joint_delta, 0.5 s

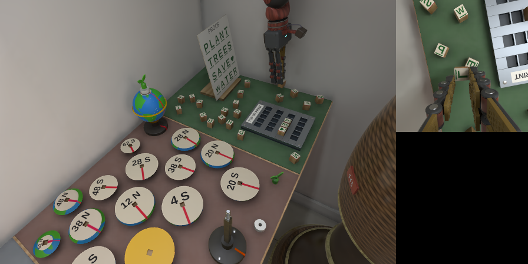R joints 53 34 43 72 -7 42 -16, 344 -455 91, -18 10 -98, 51 86 -1, 21. Torso joints 375. Base. Camera 438 338 602, 21 -66 -72, -97 -21 -8

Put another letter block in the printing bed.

R496445533567678452879492 B500500500
